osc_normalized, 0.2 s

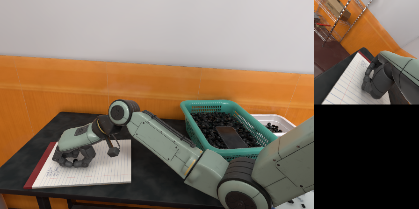R 333 625 11, 12 22 -97, -16 97 20, 0, tips 22 45 129, 25 66 131, 8 54 78, -13 51 69. Camera -137 355 470, 90 3 -43, 5 -100 5

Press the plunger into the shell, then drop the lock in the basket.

[0.001, -0.005, -0.003, -0.090, -0.024, -0.069, 1.00, 0.000, 0.000, 0.000, 0.000, 0.000, 0.000, 0.000, 0.000, 0.000, 0.000, 0.000, 0.000]
